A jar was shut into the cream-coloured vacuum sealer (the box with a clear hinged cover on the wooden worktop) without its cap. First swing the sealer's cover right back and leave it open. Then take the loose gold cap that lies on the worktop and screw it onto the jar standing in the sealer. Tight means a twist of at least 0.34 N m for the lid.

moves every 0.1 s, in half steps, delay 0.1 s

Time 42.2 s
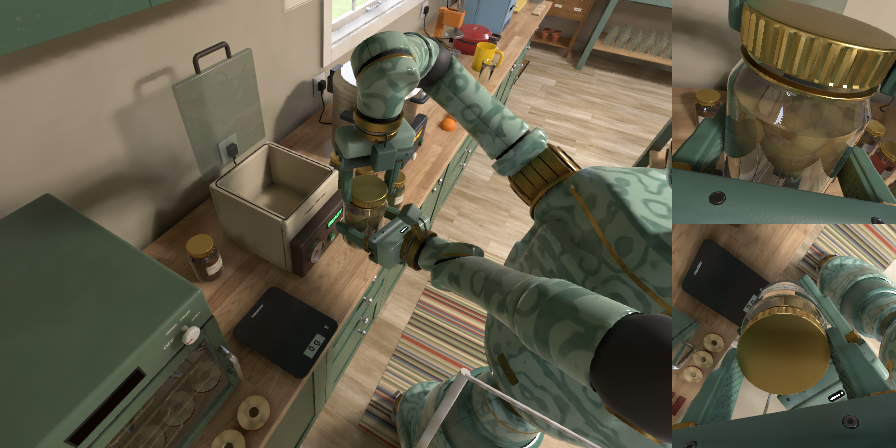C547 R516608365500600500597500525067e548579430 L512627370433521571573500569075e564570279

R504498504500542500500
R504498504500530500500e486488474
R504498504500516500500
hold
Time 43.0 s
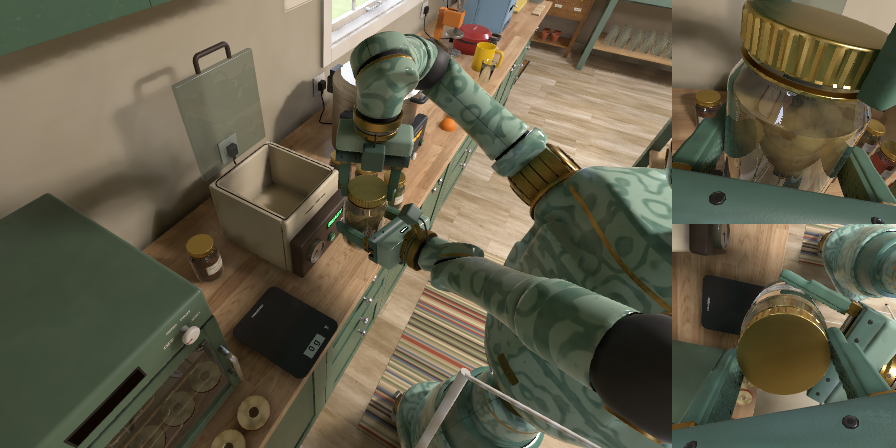C547 R516608366500600500599500488067e547579430 L512627370433521571573501569075e564570279

R504496504499550501500
R503498506500532500500
hold
hold
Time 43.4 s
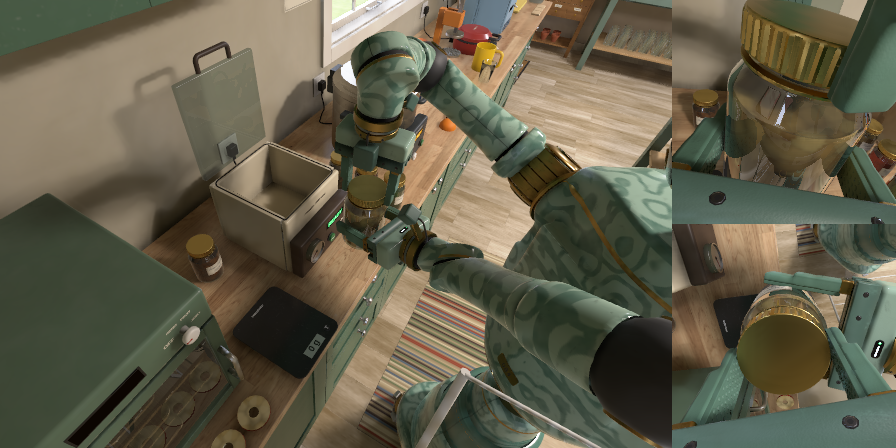C547 R516608366500600500589500454067e547581430 L512627370434521572574500568075e564571279

hold
R504496504500518500500
R504496504500530500500
R504498504499532501500
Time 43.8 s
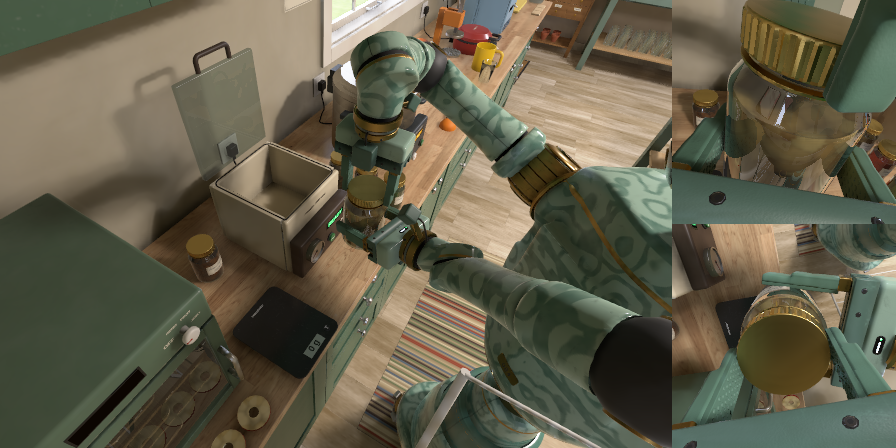C547 R516608366500600501586500448067e547581430 L512626370434521572574500567075e564571279

R503498503499528501500
R502498504500518500500
hold
hold
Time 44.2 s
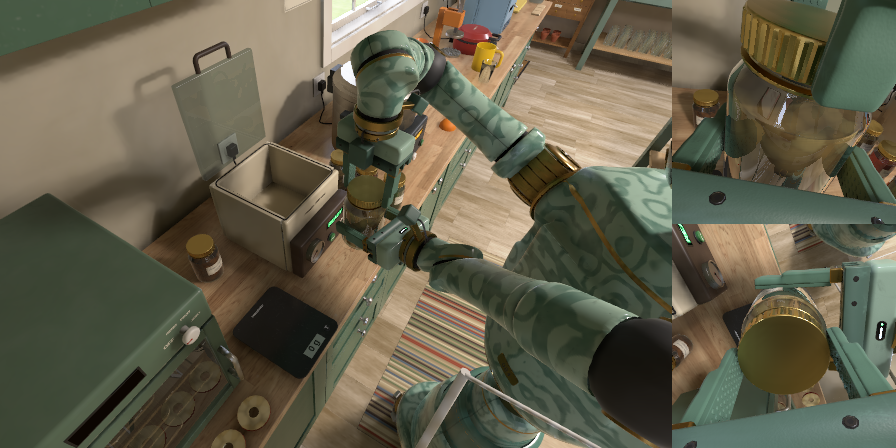C547 R516608366500600500577500437068e546581430 L512627370434521572573500568075e563571278

hold
L503500503500496500531
hold
hold
R504498504
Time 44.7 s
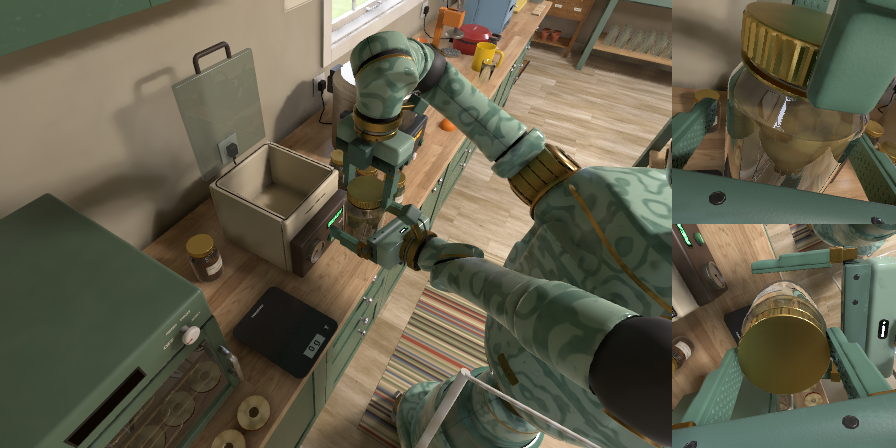C547 R516608366500600501576500436068e546581430 L512626370433521571573499569107e564571279

hold
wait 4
L504500504
hold
L503500503
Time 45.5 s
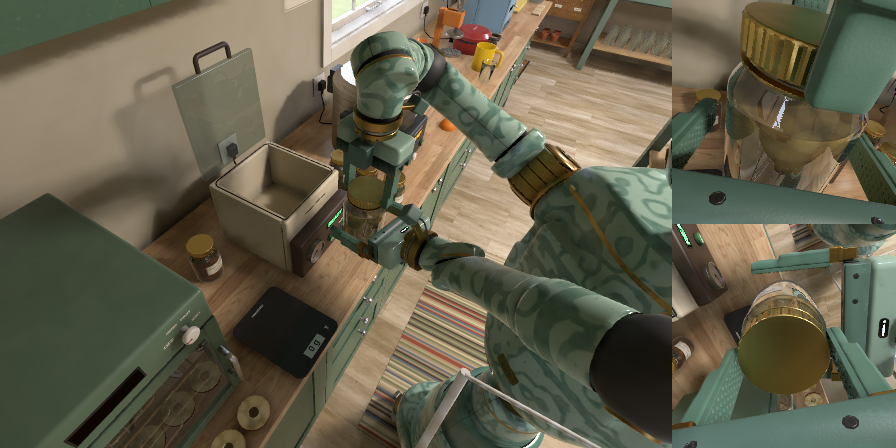C547 R516608366500600500576500436068e546582430 L512626370432521571572500569106e564570279

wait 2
L518494487499500501504
R502498507499502501500 L537486469
R496500521500506500500 L552482453
R487504540500512500500 L558478447
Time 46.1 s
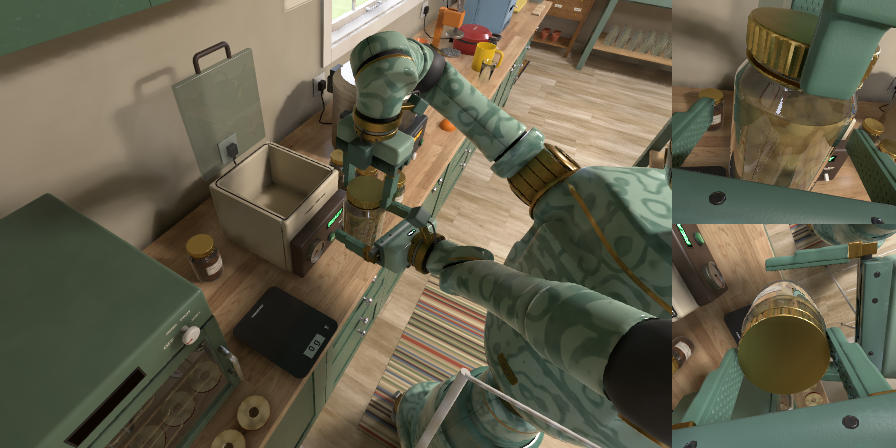C547 R516608366500600500576500435068e546582430 L515625366432521571572500569110e565568276

R478510562500518500500 L554480452
R472516580500522500500 L548482460e522474430
R466518592500526500500 L539486470e521480440
R462518596500528500500 L528490479e515488446
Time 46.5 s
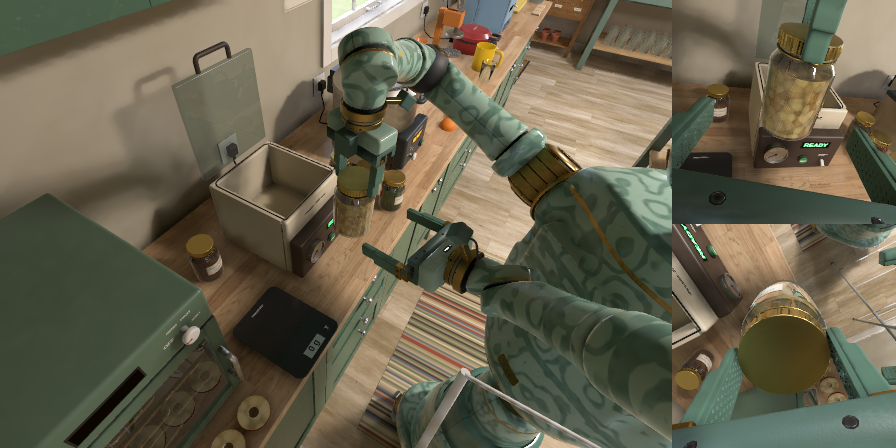C547 R511611377501600500568500426068e550585436 L526620354432521571572500569110e570561266

R462518596501528501500 L515496490e507498454
R462518596501528501500 Le500502465
R462518596501528501500
R462518596500528503500
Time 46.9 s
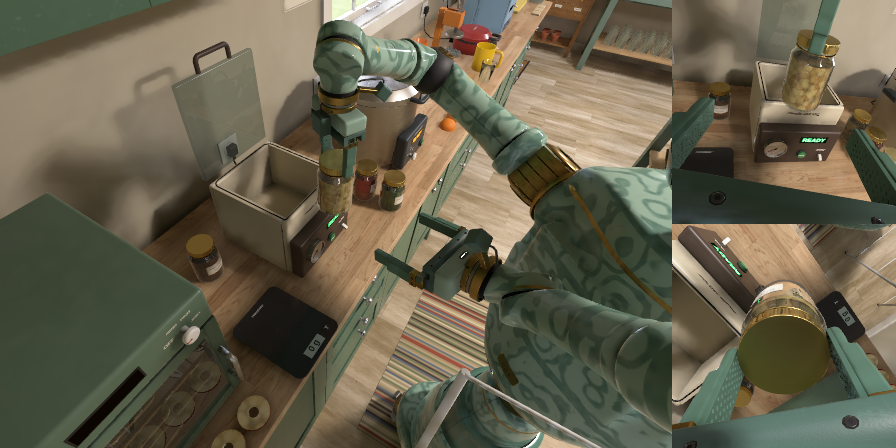C547 R502616397501600500550499414068e556589443 L530619351432521571572500569110e572559262

R462518596500528503500
R462516596501528501500
R462516596501528501500
R462518596501528501500
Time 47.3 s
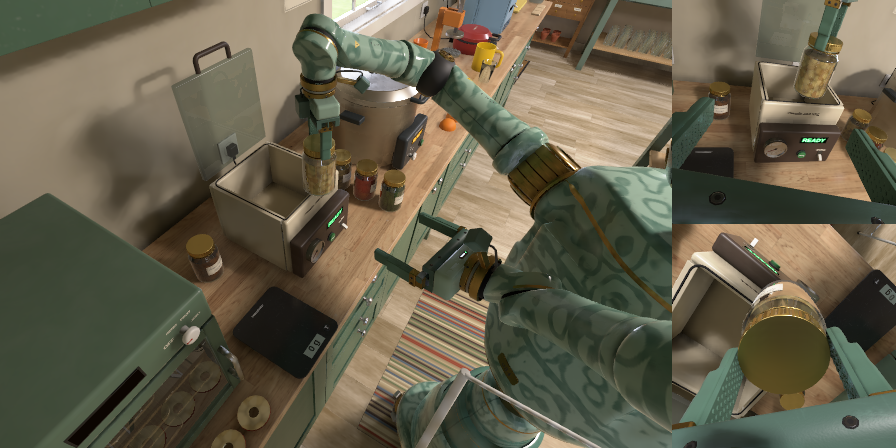C547 R494621417500600500531499405068e558592446 L530619351432521571572500569110e572559263

R462518596501528501500
R463520592501528501500
R463538580501530501500
R465558563501530501500
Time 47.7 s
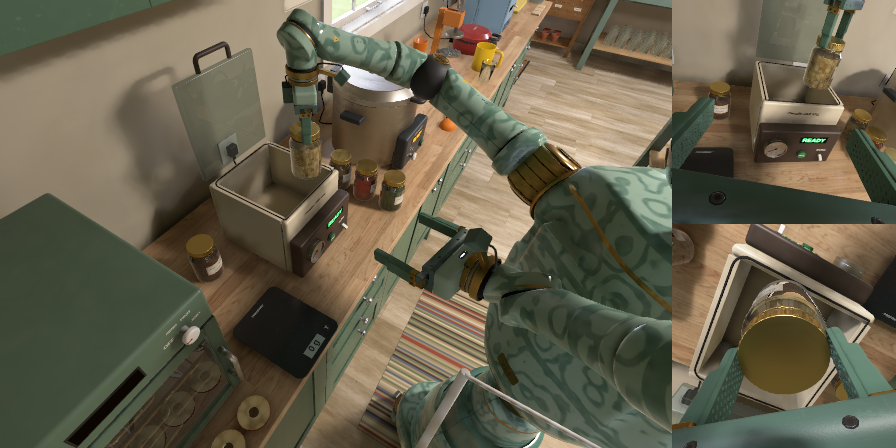C547 R485626437501600499510499401068e555593444 L529619351432521571572500569110e572559263

R470578541501526501500
R477590522501522501500
R482598513501514501500
R486598509 L504500504
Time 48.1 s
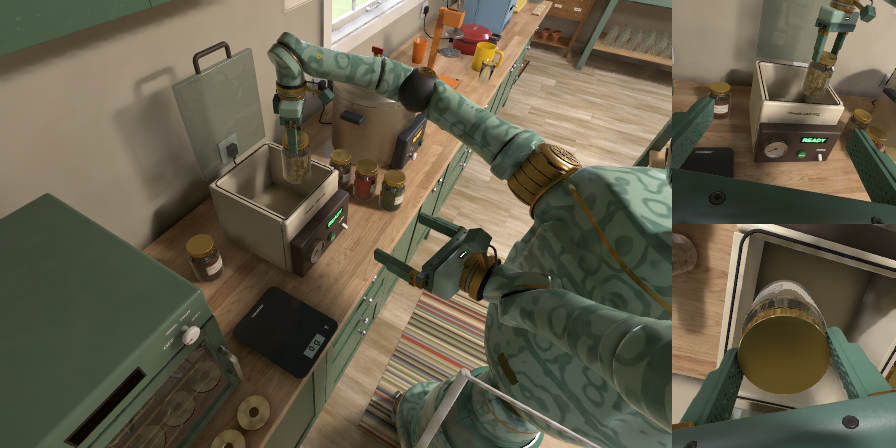C547 R478642447500600500490500401068e550600442 L529619351432521571572500569110e572559263

R488594507
R488586507
R490570505
R493552502
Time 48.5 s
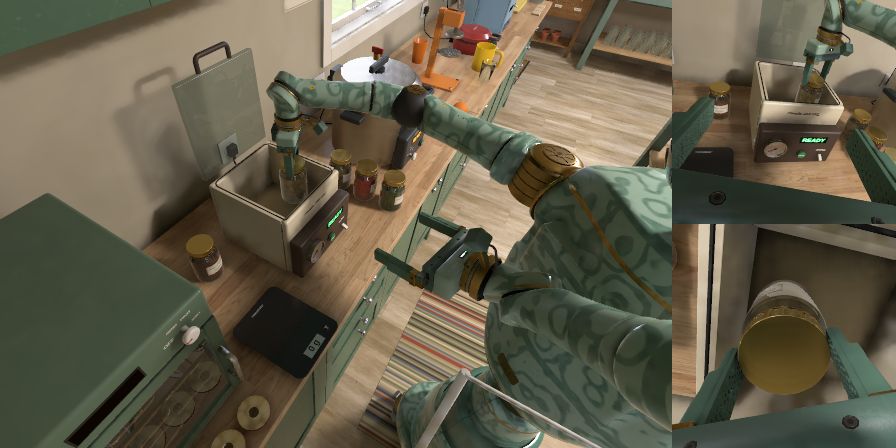C547 R475663450500600500487500401068e548609441 L530619351432521571572500569110e572559263

R497534500
R500522500
R501514501
R501512501
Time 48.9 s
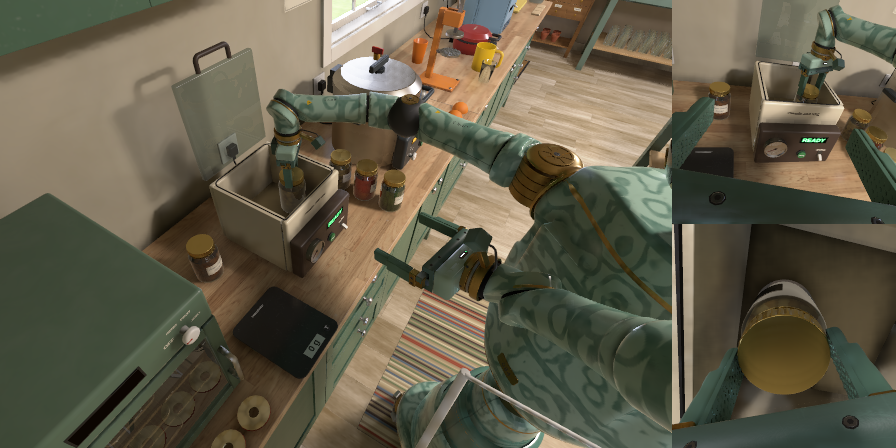C547 R474672450500600500487500401068e546613439 L530619351432521571572500569110e572559263

hold
hold
hold
R500506503499500499510
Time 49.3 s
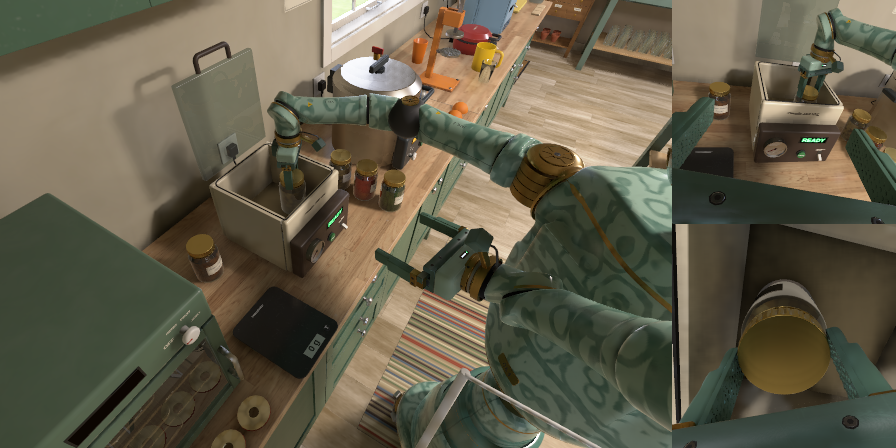C547 R474672450500600500487500401068e546614439 L530619351432521571572500569110e572559263

R500498503499500499509
R500476503
R500452503501498501500
R506432500499496507500
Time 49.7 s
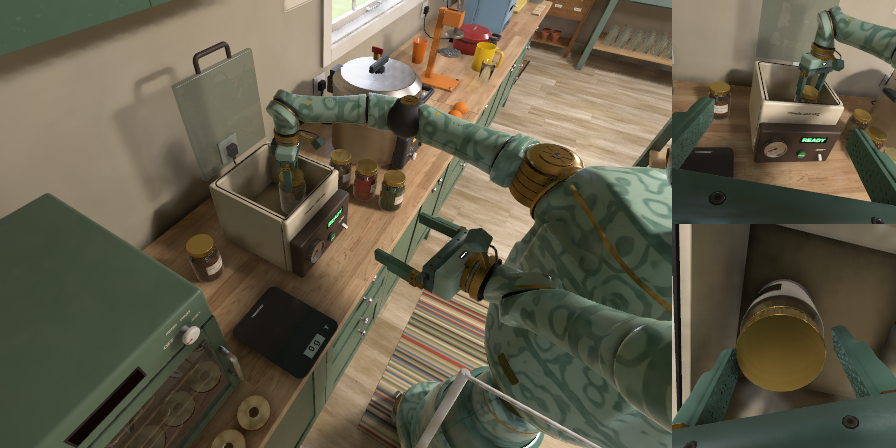C547 R474670449500600500487500401077e546613439 L530619351432521571572500569110e572559263

R511424494499492513504
R518436490499486521500
R524454484497480527505
R526464481495478531500
